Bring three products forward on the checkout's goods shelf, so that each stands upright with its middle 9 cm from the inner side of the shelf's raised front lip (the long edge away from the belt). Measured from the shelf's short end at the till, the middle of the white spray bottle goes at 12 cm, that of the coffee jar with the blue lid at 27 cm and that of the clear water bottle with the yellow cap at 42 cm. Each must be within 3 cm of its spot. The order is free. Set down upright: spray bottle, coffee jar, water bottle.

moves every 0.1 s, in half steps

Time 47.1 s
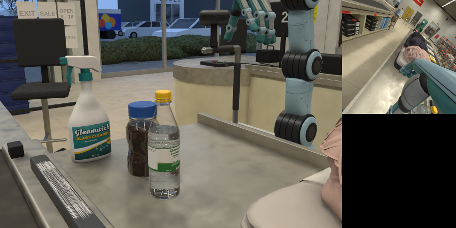C515 R548509462500600500556500417114t518487647i525624648m505625649r485625645l467623622e610477551

hold
R487500500499500502500t500503501i500496501m500496500r500496500l500497501
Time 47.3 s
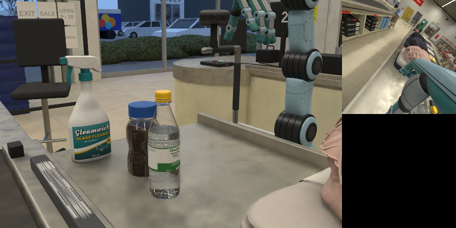C515 R548509462500600500556500417114t518487647i525624648m505625649r485625645l467623622e610477551

R464500500497500505500t500507501i500493501m500493500r500493500l500495503
R434500497494500508500t500510501i500491500m500490500r500490500l500493504
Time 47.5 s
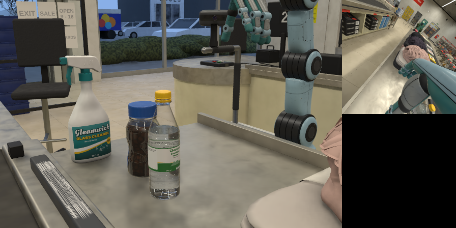C515 R544509462498600499556500417108t518493648i525618650m505619649r485620645l466619624e609477550

R409500498491500513500t500511500i500491500m500489500r500490500
R389502497490502515500t500510500i500490500m500489500r500490500l501494503
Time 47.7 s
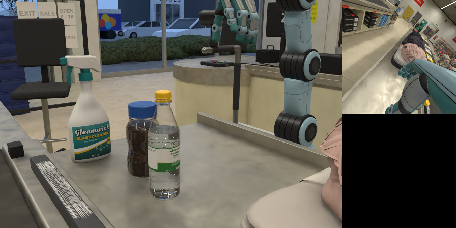C515 R538508462496600497556500417098t518498648i525613649m505614649r485614645l467615626e606477548

R380502497489502517500t500510500i500490500m500489500r500490500l500494502
R377502495488502519500t500510500i500489500m500490500r500489500l500493503
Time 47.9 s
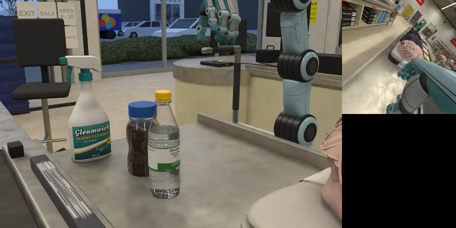C515 R525509461490599493555500417081t518506648i525605649m505605649r485606645l467610628e600478546

R377502495488500519500t500511500i500490500m500490500r500489500l500491502
R377502495488500519500t500507500i500497500m500498500r500494500l500492501
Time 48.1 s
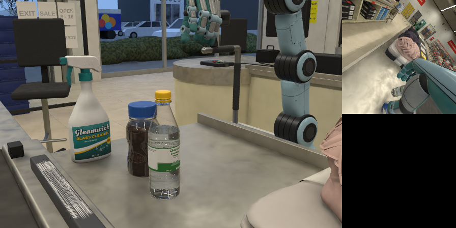C515 R517509461486598490555500417072t518511648i525600649m505600649r485601645l467606630e595479543

R374502496488502519500t500498500m500499500r500499500l500498500
R376502497487502520500t500499500i500498500m500498500r500499500l500498500
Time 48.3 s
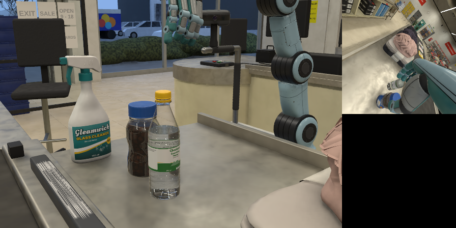C515 R503509460479597486555499416070t518512648i525600649m505600649r485599645l467603630e588481541

R376504497487502520500t500501500i500499500m500499500l500498500
R377504495489502521500t501514499i500493500m500497500
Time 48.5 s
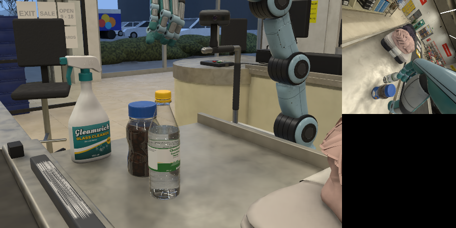C515 R491509460474595482555499416067t518513648i525598649m505598649r485598645l467600630e582483539

R375504494490502520500t500500499i500499500
R377504495488500519500t500501500i500499500m500499500
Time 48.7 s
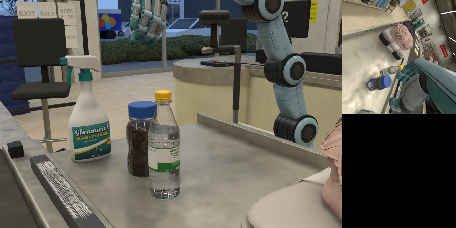C515 R480509459468593480554500416061t518517648i525595649m505597649r485598645l467600630e575486538

R374504496488500519500t499495500i500502500
R378504496488502519500
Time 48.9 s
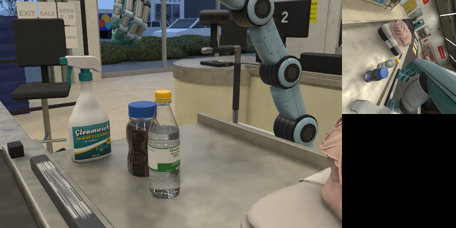C515 R469509459464590476554500416063t518515648i525596649m505597649r485598645l467600630e567490536

R381502495488502519500
R396502496489502517500
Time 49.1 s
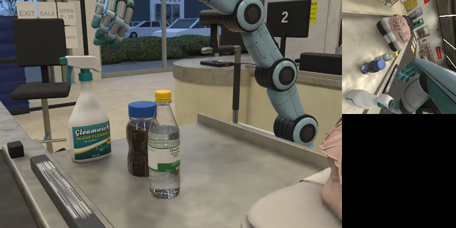C515 R458509458459587473554500416064t518515648i525596649m505597649r485598645l467600630e559494534

R413502498493500514500
R443502497494500511500
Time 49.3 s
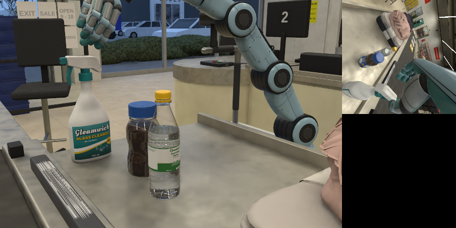C515 R451510458456585472554500416064t518515648i525596649m505597649r485598645l467600630e553498533

hold
hold
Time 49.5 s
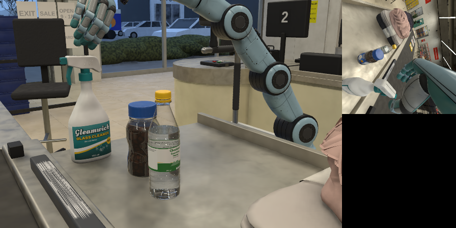C515 R449510458454584471554500416064t518515648i525596649m505597649r485598645l467600630e550500533

hold
R500500500
Rt500501500
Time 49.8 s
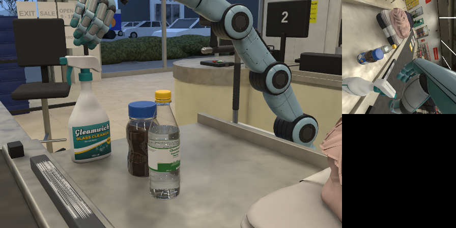C515 R449510458454584471554500416064t518515648i525596649m505597649r485598645l467600630e550500533

R500512500t500504500i500496500m500496500r500496500l500496500
R500530500t500505500i500495500m500495500r500495500l500495500
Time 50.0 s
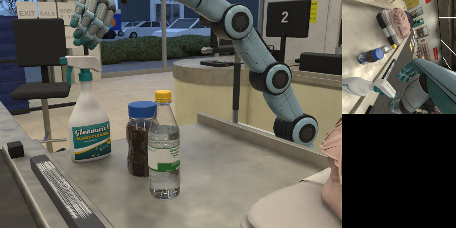C515 R449510458454584471554500416063t518516648i525596649m505596649r485597645l467599630e550500533

R502556501500498500500t500505500i500495500m500495500r500495500l500495500
R502578501t500504500i500495500m500495500r500495500l500495500
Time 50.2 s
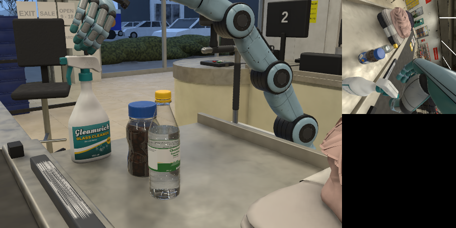C515 R449514458454584470554500416055t518519648i525592649m505592649r485593645l467595630e552498533

R502592501500498500500t500504500i500494500m500495500r500495500l500495500
R502592501t500504500i500494500m500495500r500495500l500495500
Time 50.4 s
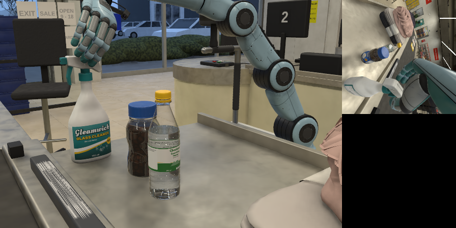C515 R449520458454584470554500416052t518521648i525590649m505590649r485591645l467593630e554497534

R501582503t500504500i500494500m500495500r500495500l500495500
R502564501t500504500i500494500m500495500r500495500l500495500
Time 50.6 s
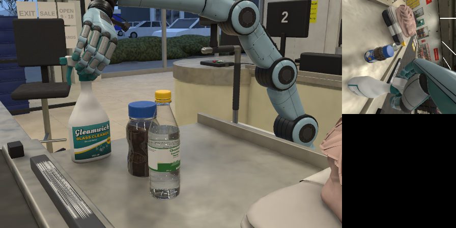C515 R449530458454584470555500416044t518524648i525585649m505586649r485587645l467589630e556496535

R500542500t500504500i500494500m500495500r500495500l500495500
R500520500t500504500i500494500m500495500r500495500l500495500
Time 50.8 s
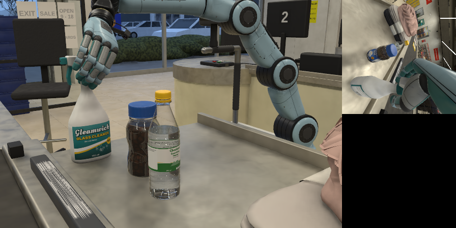C515 R449534458454584470555500416038t518526648i525581649m505583649r485583645l467586630e557496535

Rt500504500i500494500m500495500r500495500l500495500
Rt500504500i500494500m500495500r500495500l501495500
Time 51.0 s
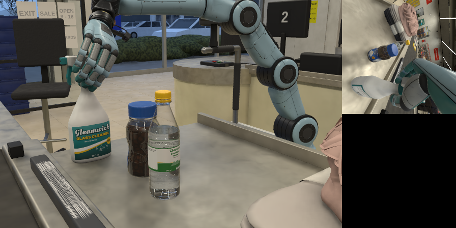C515 R449535458454584470555500416033t518528648i525577650m505580649r485580645l467582630e557496535

Rt500504500i500499500m500495500r500495500l501495500
Rt500504500m500495500r500495500l500495500
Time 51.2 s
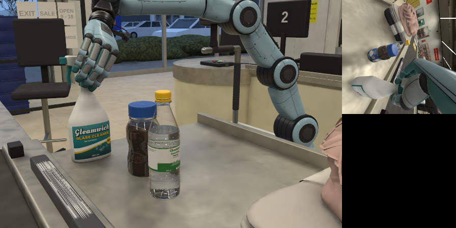C515 R449535458454584470555500416028t518531648i525575650m505576649r485577645l467579630e557496535

Rt500504500m500495500r500495500l500495500
Rt500505500m500495500r500495500l500495500
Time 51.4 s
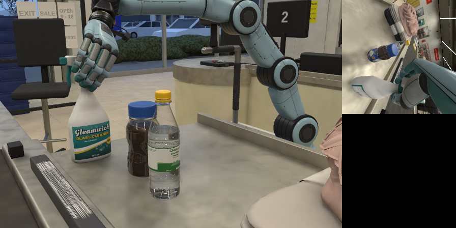C515 R449535458454584470555500416025t518533648i525577650m505574650r485574645l467576630e557496535

Rt500501499i500497499m500499499r500495500l500495500
Rt501512497i500491498m500497498
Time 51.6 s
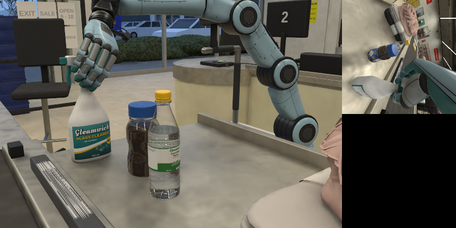C515 R449535458454584470555500416024t518533648i525577650m505574650r485571645l467573630e557496535

Rt502523493i500486496m500494497
Rt502529490i499484495m500492497
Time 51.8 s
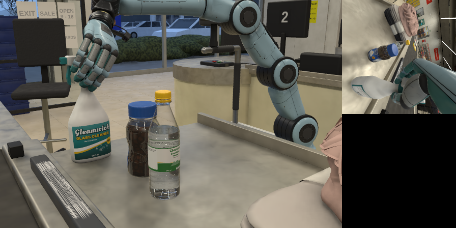C515 R449535458454584470555500416023t518534648i525575649m505573649r485569645l467572630e557496535

Rl501498500
Rt502528490i499483494m501490496r500498500
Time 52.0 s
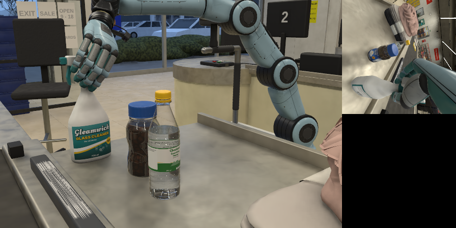C515 R449535458454584470555500416021t518535647i525575649m505573649r485569645l467572630e557496535

R502494501i499482494l501497499
R502484501
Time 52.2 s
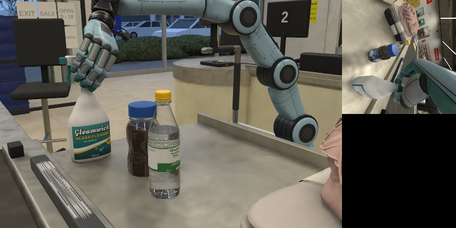C515 R449535458454584470555500416021t519536647i525575649m505573649r485568645l467571630e557496535

R500472500
R500456500
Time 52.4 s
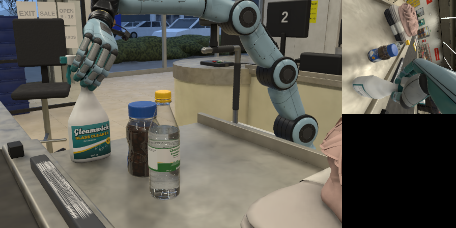C515 R449535458455584471555500416021t519535648i525575649m505573649r485567645l468571630e556496535

R502456501
R504466502l499500500
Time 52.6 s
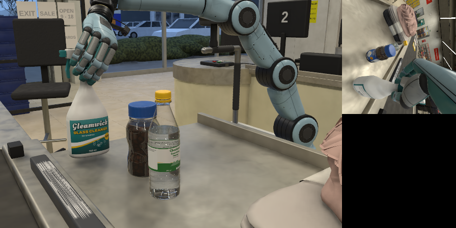C515 R448530458454584470555500416021t520536648i525575650m505573649r485567645l468570629e556496535

hold
hold
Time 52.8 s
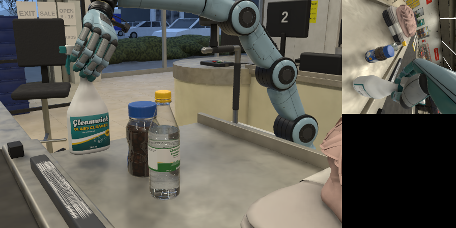C515 R449529458454584470555500416021t520536648i525575650m505573649r485567645l468570629e556496535

hold
R504494505
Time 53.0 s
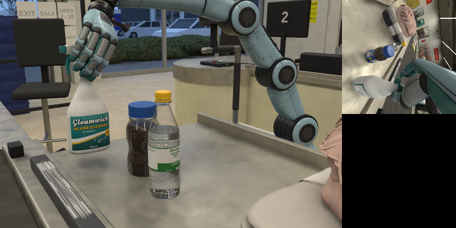C515 R449529458454584470555500416021t520536648i525575650m505573649r485567645l467570630e556496535

R524492515
R548490529
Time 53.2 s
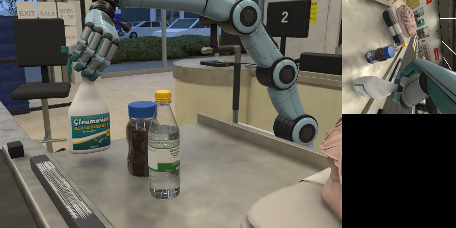C515 R450529459454584470555500416021t520536648i525575650m505573649r485567645l467570630e557496535

R581488548
R603486562t499527490l501499500
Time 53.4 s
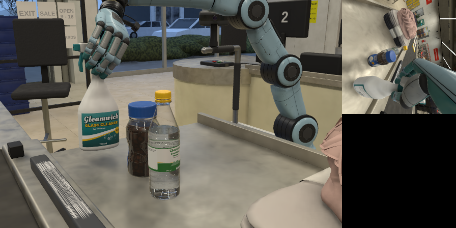C515 R458528463454584470555500416021t520536647i525575650m505573649r485567645l467570630e564492538

R616488571
R620488573
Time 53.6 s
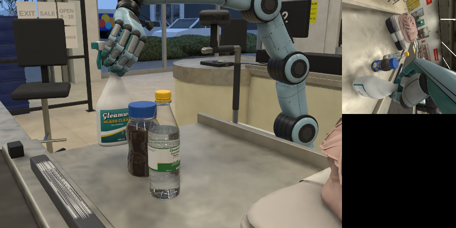C515 R468527469454583470555500416021t519536647i525575650m505573649r485567645l468570630e575486543

R620490573
R622490574
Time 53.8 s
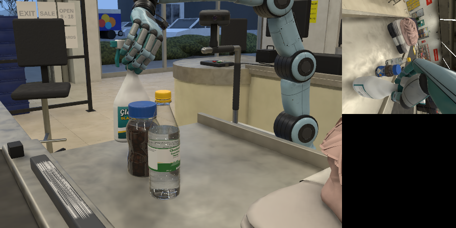C515 R478527476454583470555500416021t519536647i525575650m505573649r485567645l468570630e586482547

R622492574
R622494574
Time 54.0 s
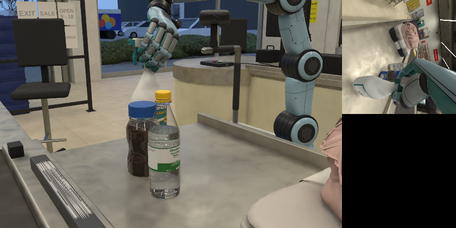C515 R489527482454583470555500416021t519536647i525575650m505573649r485567645l468570630e598480552

R622498574
R622502574
